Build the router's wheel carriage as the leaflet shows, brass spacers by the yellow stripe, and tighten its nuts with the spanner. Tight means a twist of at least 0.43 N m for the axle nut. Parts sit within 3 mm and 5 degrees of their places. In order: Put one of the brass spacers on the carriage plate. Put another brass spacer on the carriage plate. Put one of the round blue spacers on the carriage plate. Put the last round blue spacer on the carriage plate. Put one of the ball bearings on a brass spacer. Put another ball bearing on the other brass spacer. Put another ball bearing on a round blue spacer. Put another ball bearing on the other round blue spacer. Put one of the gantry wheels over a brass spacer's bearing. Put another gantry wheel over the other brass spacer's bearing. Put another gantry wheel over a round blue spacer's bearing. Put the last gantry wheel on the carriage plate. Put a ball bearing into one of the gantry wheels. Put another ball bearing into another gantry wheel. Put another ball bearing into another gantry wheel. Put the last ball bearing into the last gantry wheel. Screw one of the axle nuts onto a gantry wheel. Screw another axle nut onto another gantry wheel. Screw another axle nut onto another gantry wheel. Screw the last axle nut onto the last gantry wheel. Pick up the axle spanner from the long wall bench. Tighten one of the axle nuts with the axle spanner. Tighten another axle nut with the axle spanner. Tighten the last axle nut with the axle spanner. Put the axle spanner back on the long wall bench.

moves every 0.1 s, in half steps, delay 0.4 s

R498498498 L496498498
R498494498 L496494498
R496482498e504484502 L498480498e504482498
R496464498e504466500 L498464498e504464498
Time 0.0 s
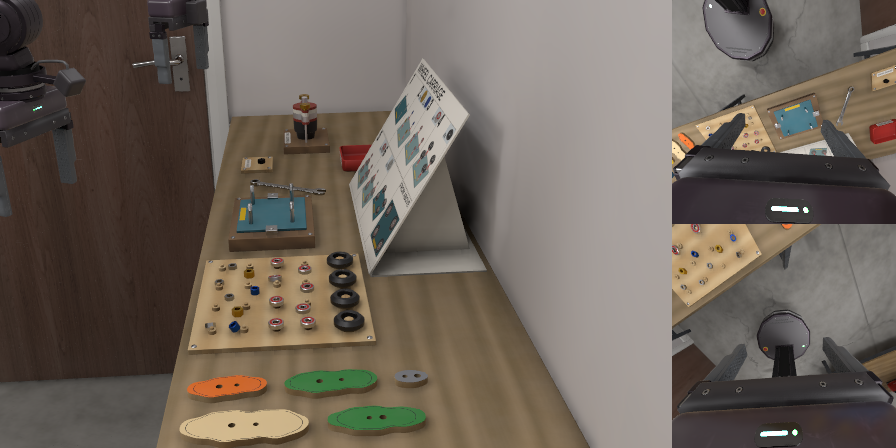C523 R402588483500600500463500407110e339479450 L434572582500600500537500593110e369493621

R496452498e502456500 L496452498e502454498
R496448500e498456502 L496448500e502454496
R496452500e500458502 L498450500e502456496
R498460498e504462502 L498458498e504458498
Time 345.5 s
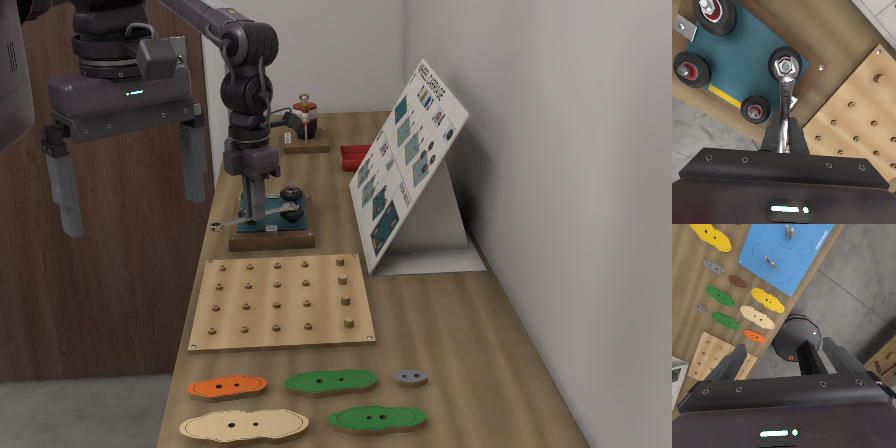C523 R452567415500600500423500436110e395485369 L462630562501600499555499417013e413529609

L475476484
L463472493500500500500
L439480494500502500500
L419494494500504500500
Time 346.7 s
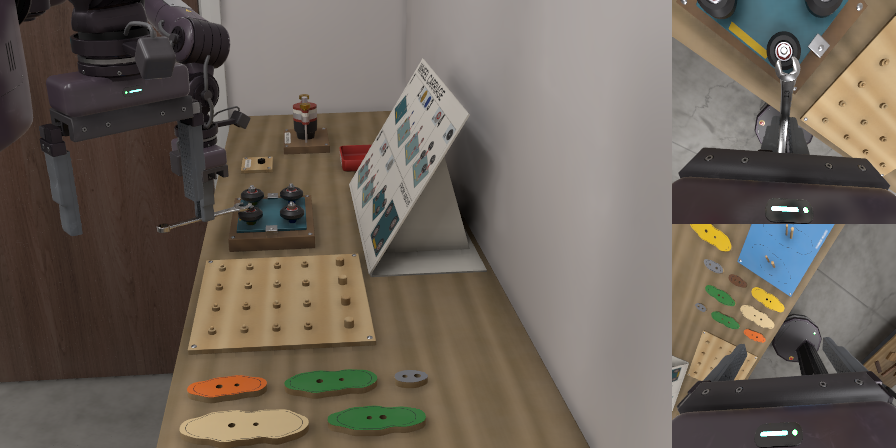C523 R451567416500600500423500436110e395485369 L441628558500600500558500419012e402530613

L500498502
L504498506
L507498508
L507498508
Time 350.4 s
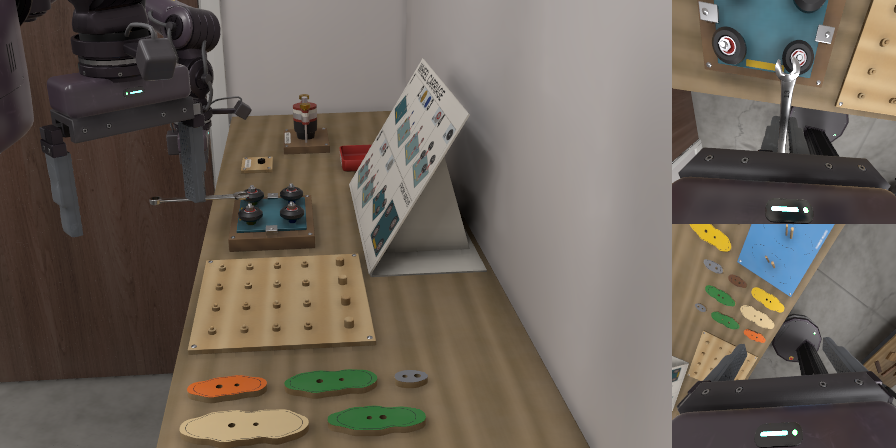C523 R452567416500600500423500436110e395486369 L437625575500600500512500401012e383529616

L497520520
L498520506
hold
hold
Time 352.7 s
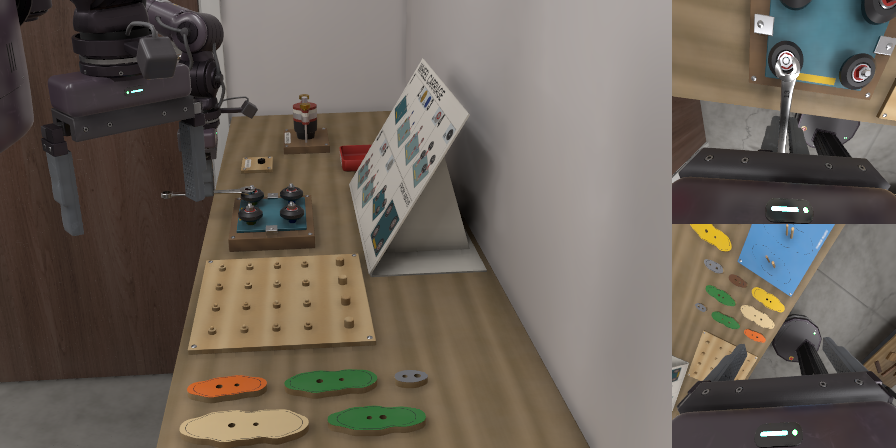C523 R452567416500600500423500436110e395485369 L438630593500600500510500401012e375530616

hold
hold
L499496508500514498500
L499496518500530498500
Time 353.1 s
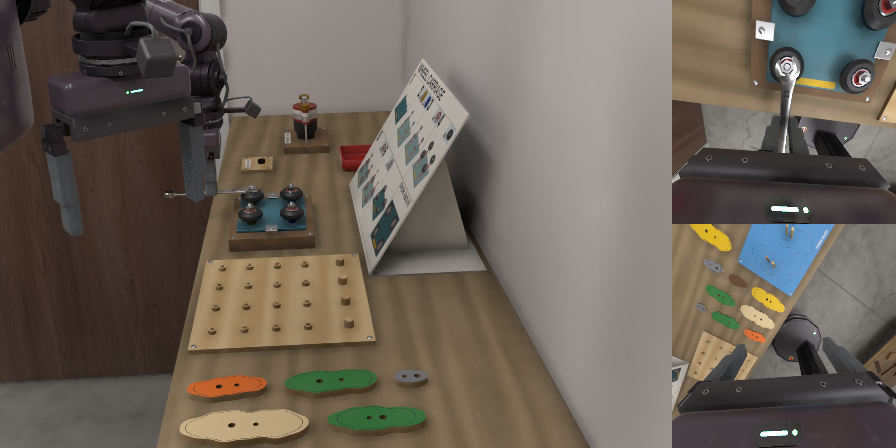C523 R452567416500600500423500436110e395485369 L439630594500600500510500401012e376530616

L500498522500534500500
L502498522500534500500
L502498522500534500500
L504498522502536498500
L506498522502536498500
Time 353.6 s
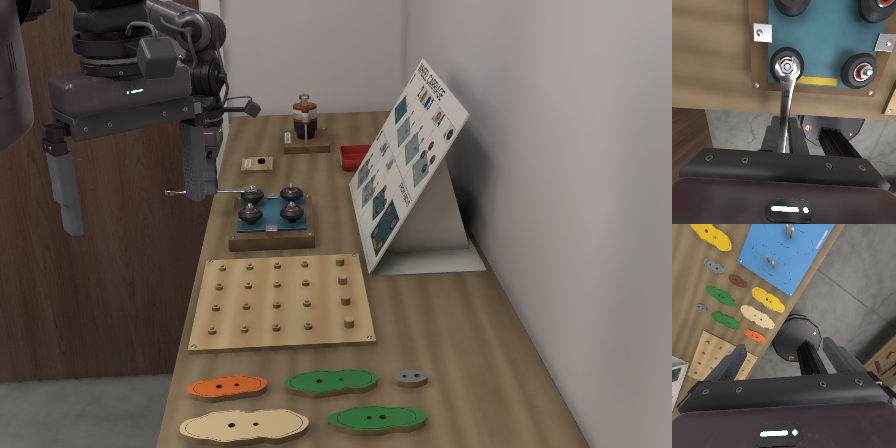C523 R452567416500600500423500436110e395485369 L439630596500600500500500400012e375529616

L508498522502536500500
L507498518502528500500
L505498512500520498500
L503498508500512498500
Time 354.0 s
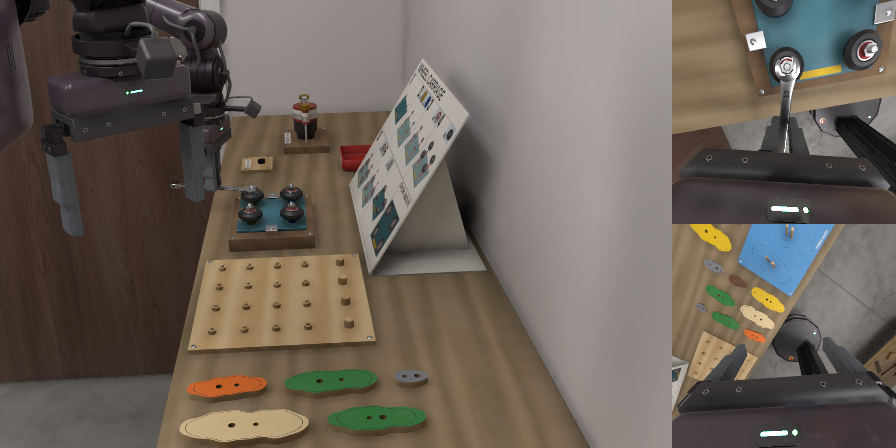C523 R452567416500600500423500436110e395485369 L439630600500600500475500403012e374529616

hold
hold
hold
L500498500502498498500
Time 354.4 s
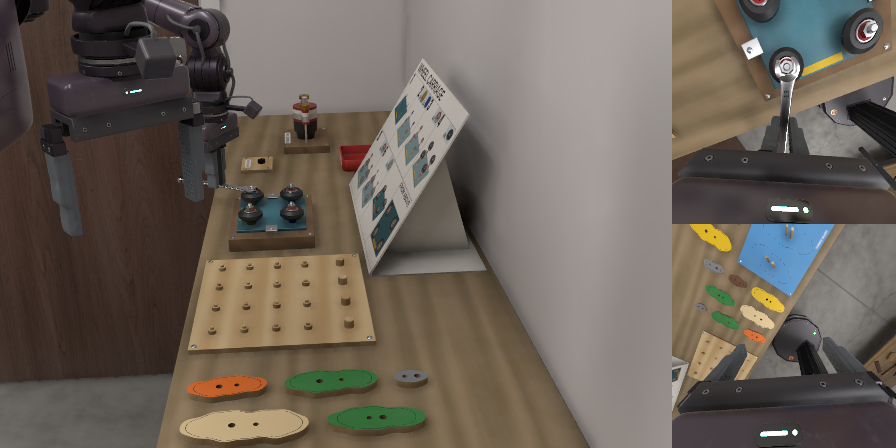C523 R452567416500600500423500436110e395485369 L440630603500600499457499410012e375529616

L496496494502490498500e494506498
L486492495502490500500
L478486500
L490476501
L514472501500500500500
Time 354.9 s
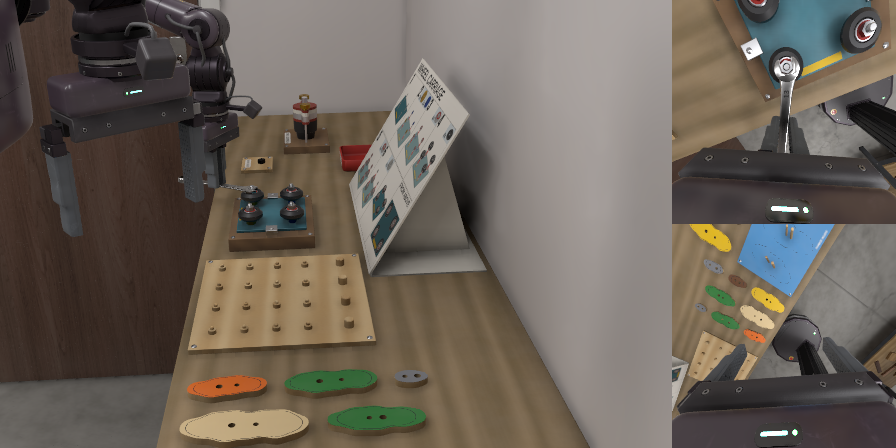C523 R452567416500600500423500436110e395485369 L440630603500600499458499409012e375528616

L548480503500502500500
L571492505500504500500
L567504505500504500500
L548516503502504500500
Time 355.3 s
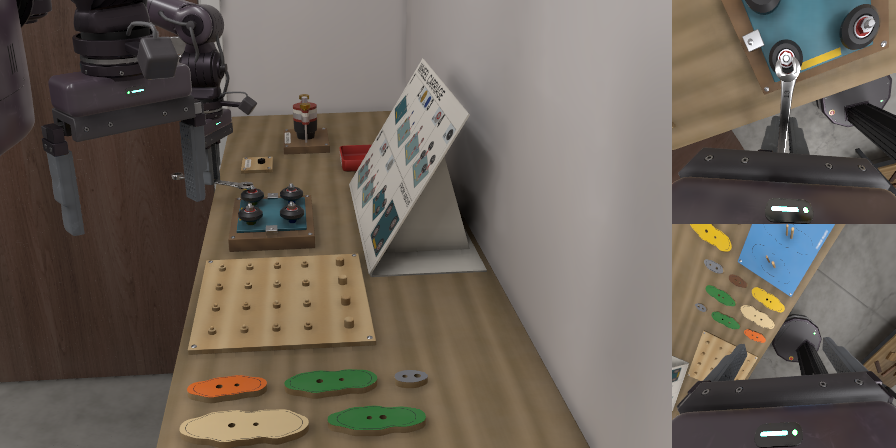C523 R452567416500600500423500436110e395486369 L438627603500600500462500408012e371529615

L524520500
L504520500
L496512500500500498500
hold
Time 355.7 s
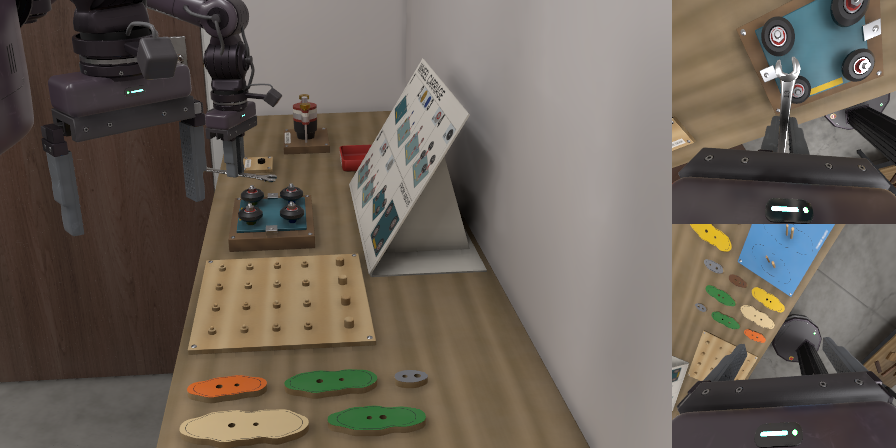C523 R452567416500600500423500436110e395486369 L451625604500600499460499409012e383529616

hold
hold
L504496496
L506496496
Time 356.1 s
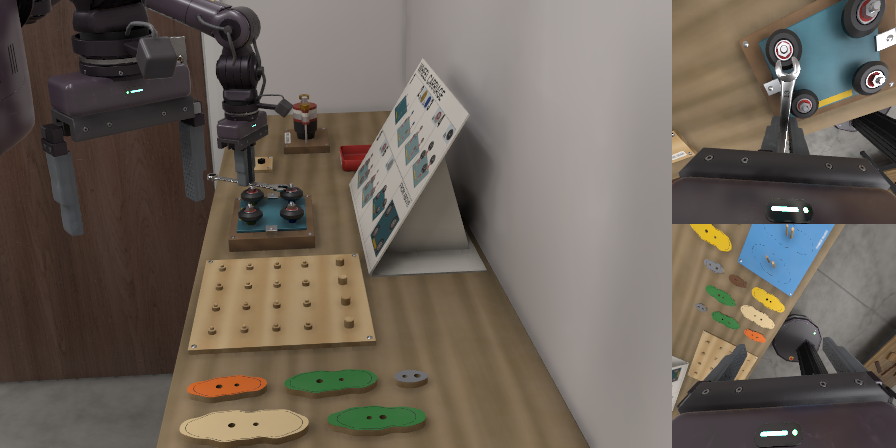C523 R451567416500600500423500436110e394486369 L454630605500600500459500409012e388530616

L508496495
L510498497
L514498495
L512498495
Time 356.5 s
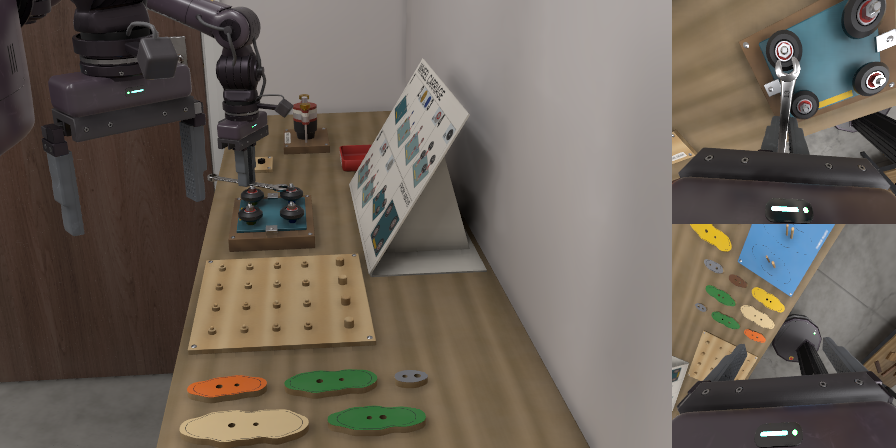C523 R452567416500600500423500436110e395486369 L455630605500600500459500409012e388530616

L508496495
L506496496
hold
hold
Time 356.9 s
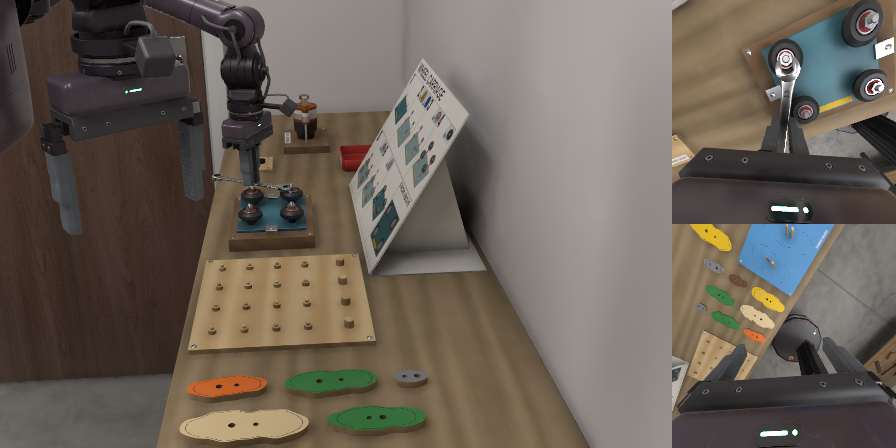C523 R451567416500600500423500436110e395486369 L457630605500600500459500409012e391530616

hold
hold
L504498506500514500500
L507498516500528500500
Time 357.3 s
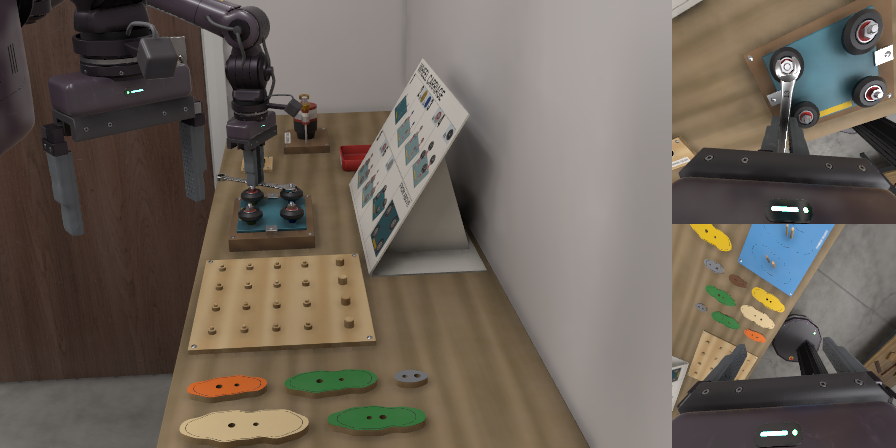C523 R452567416500600500423500436110e395486369 L459630604500600500459500409012e392530615

L511498517500534500500e514494497
L511498517500534498500e514494497
L513498517500534498500e514498499
L515496515502534498500e516502499
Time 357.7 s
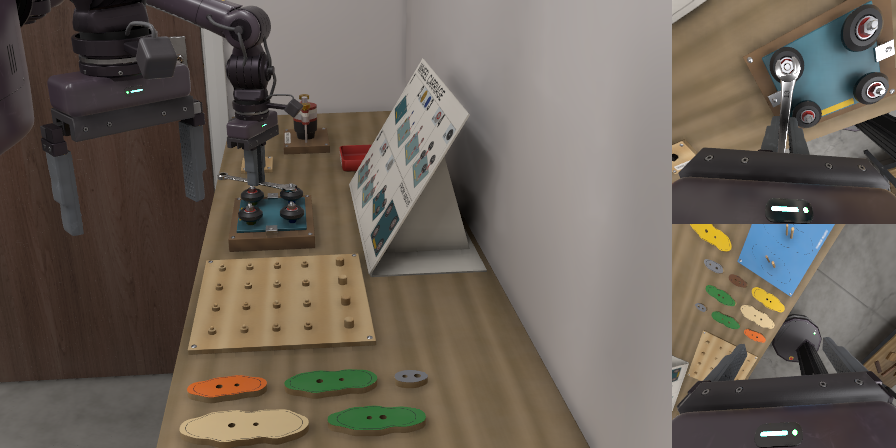C523 R452567416500600500423500436110e395486369 L459630606500600500452500412012e393530615

L515496515502534498500e518500499
L517496513502534498500
L515496511502528498500
L511496507500520498500
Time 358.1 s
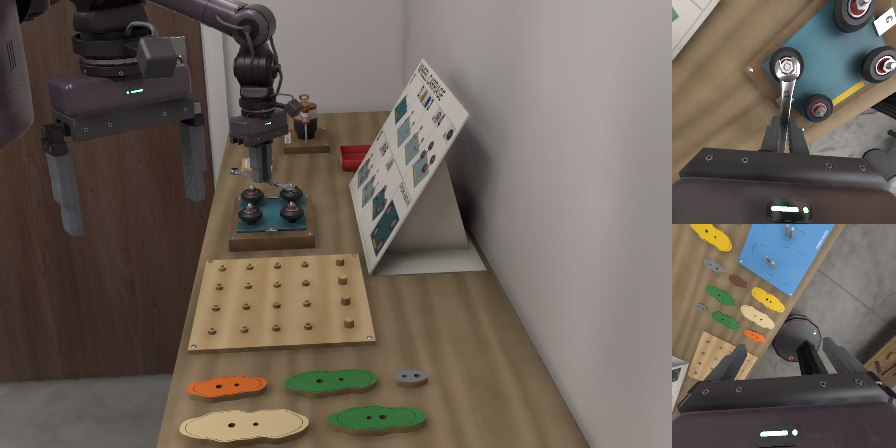C523 R452567416500600500423500436110e395485369 L462630609500600499432499426012e395529615

hold
L504496502502506498500
hold
hold
